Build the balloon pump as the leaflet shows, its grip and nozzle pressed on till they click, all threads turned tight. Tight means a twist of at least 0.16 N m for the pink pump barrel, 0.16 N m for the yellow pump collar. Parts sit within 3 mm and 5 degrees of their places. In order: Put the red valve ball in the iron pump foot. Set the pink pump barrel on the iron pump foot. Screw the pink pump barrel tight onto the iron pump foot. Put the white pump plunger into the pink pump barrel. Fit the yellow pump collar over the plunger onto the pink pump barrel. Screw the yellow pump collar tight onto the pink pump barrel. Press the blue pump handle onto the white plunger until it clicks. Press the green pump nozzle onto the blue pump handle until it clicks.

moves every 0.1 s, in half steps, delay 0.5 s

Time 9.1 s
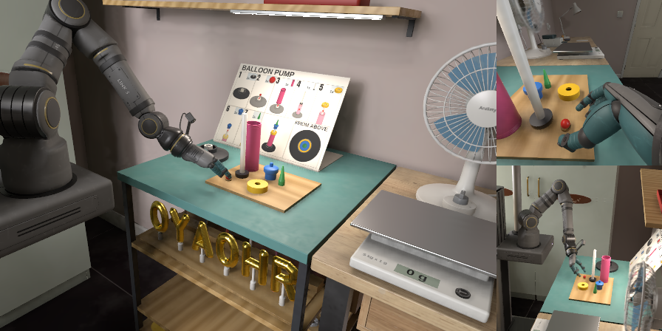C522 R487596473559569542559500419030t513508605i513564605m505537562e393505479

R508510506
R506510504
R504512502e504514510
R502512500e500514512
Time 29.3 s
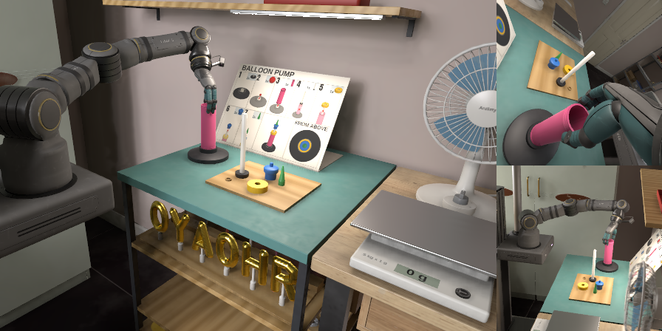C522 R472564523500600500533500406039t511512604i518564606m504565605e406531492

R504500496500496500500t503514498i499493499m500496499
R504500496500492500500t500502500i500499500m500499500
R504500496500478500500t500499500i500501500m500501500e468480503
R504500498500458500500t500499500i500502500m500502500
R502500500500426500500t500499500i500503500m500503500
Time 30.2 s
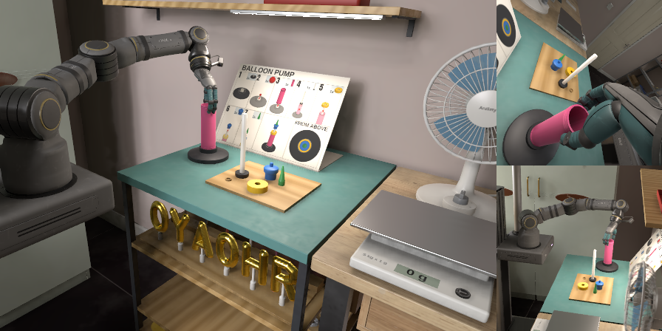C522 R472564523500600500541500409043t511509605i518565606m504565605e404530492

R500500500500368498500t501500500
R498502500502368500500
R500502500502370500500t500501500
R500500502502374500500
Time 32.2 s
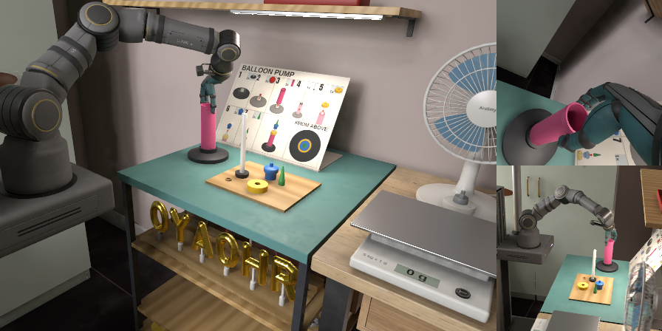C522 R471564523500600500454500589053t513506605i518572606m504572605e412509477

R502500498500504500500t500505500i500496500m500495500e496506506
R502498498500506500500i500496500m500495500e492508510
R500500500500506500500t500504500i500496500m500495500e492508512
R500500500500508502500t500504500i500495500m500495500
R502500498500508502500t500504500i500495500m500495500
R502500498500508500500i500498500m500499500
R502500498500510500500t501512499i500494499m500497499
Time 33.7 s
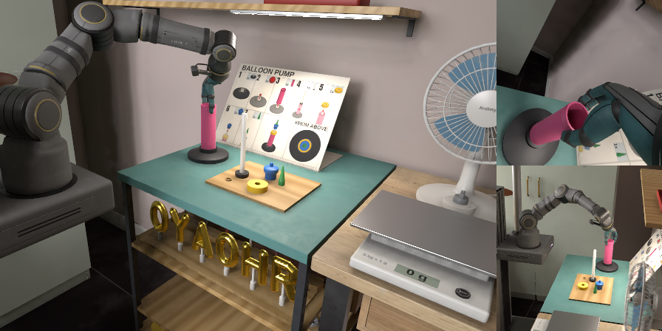C522 R472564523500600500469500595039t512514604i518566605m504565605e408508479

R504502500498634500500
R506502500498634498500
R506502500498634498500
R506502498498636498500e490594546
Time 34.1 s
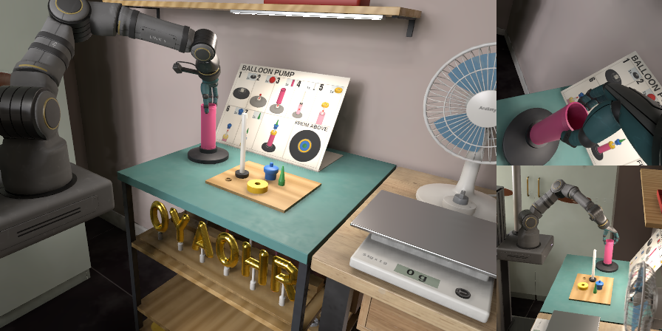C522 R472564523500600499526501597039t513513604i518565605m503564605e394504479

R506504498498636500500e529554531
R506502498496638500500t503523496i500489498m500494499e563526521
R506502496496638500500e595518518
R506502496496636500500
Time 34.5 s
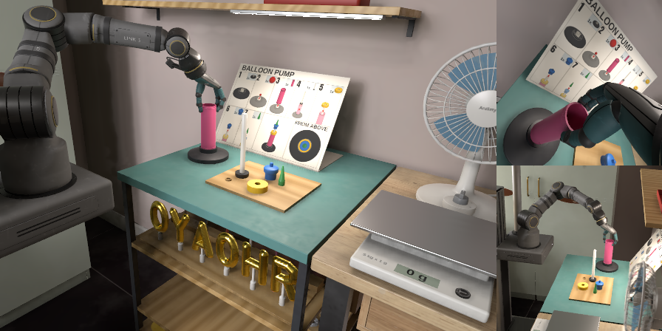C522 R472564523499600500583501556039t513513604i518564605m503563605e376514485

R506502496496624500500t506523495i499489498e640518502
R506502496498608500500
R506500494498572500500
R506500494
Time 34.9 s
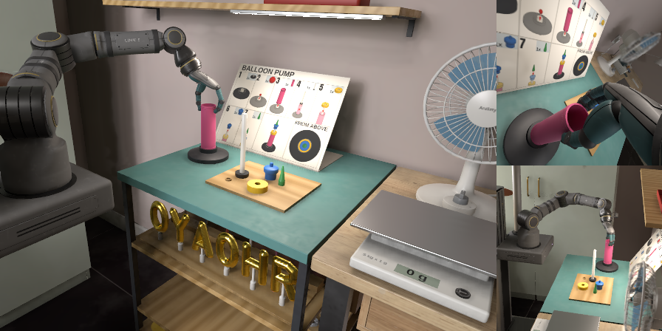C522 R472564523499600501598501479039t511512604i518563605m503563605e378526492

hold
Rt508523496m501493498
R506500496
hold
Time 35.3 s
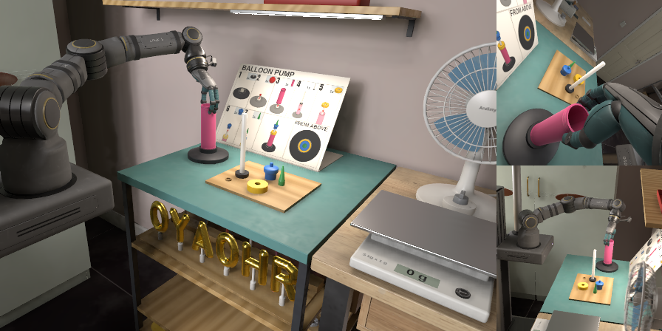C522 R472565523500600501548500412039t509512604i517564605m503563605e399530493

hold
R504500500500500500500
hold
R504500498
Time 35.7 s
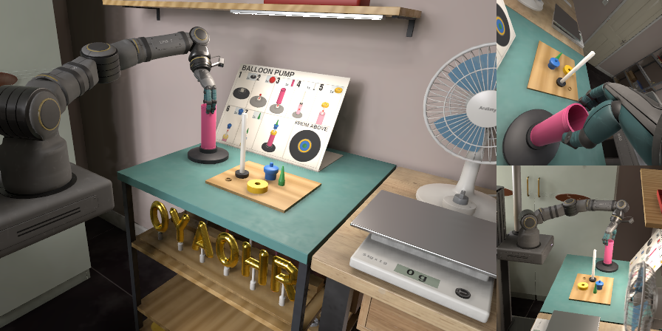C522 R472565523501600500533500406039t510512604i517564605m503563605e405531492

hold
Rt506519496i500489498m500494498
R508500496500498502500t502508499i500495499m500497499
R508500494500494504500t500499500i500501500m500501500
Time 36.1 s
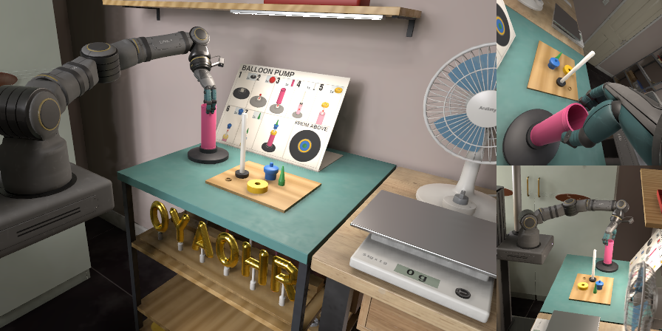C522 R471565523501600500533500406039t511512605i517564605m503564605e405531492

R508500494498480504500t500499500e482484499
R506500496498464502500t501499500i500502500m500502500e456476502
R504500498500432502500t501500500i500503500m500503500
R502500500500402500500t501498500i500505500m500505500
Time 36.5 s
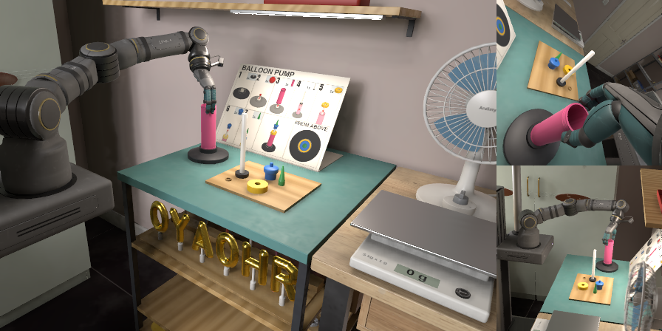C522 R471565523502600501533500406039t512512605i517564605m503564605e405531492

R500500498500380500500t501496500i500506500m500506500
R498500498498370500500t501497500
R500500498500368500500t501499500
R500502500500368500500t501501500m501501500
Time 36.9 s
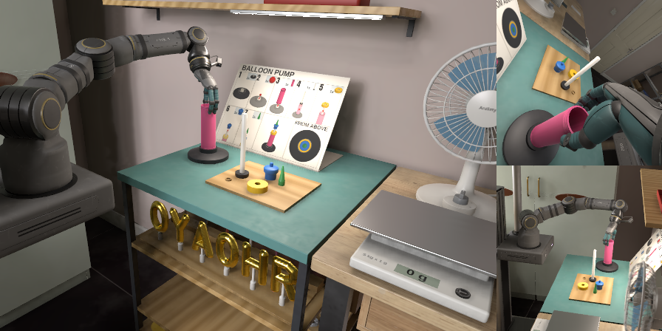C522 R472565523500600500547500411045t511508605i517566605m503565605e402529492

R500502500502370498500
R500504500500370498500
R500500500502372498500t500501500
R500496500502376498500
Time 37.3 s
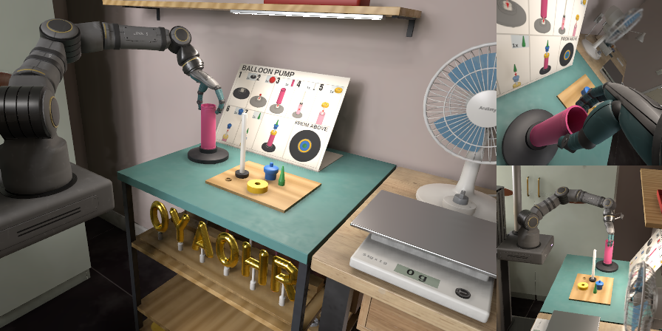C522 R472564523499600500593501463054t512505605i517572605m503571605e383519489

R502488500504378498500e589470433
R502488500504378498500e567504487
R502492502504374500500e557532534
R502496504504370500500e559556566
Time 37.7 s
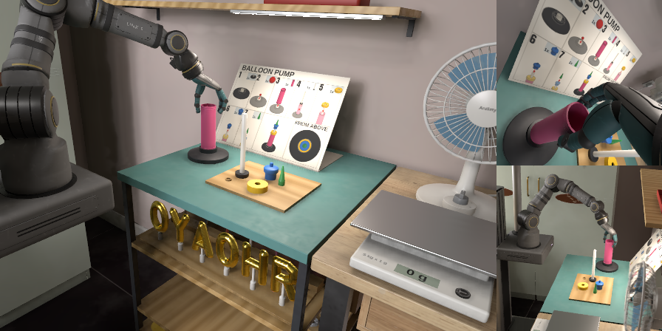C522 R472566523499600499591502541053t513506605i517572605m504572605e384499473

R504498502504374502500e563574579
R502498500502384502500e561590584
R502500498502412502500e547584570
R498502498500448502500
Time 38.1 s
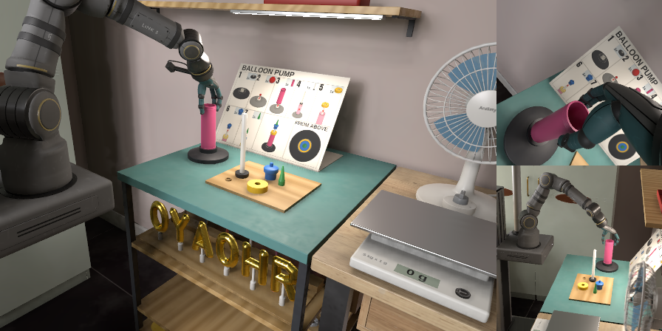C522 R471565522500600499540501592053t513506605i517572605m504572605e399491460

hold
hold
hold
R502500500500500500500
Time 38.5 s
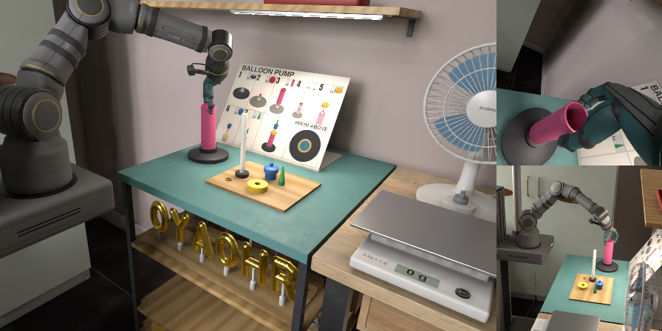C522 R472564523501600500468500595053t513506605i517572605m504572605e409502472

R502500498500502500500t500505500i501495500m500495500
R502500498500504500500e494504508
R502498498500506500500i500495500m500495500e492506510
R500500500500506500500t500504500i499500500m500495500e490508512
R500500500500506500500t500504500i500501500m500495500e492506508
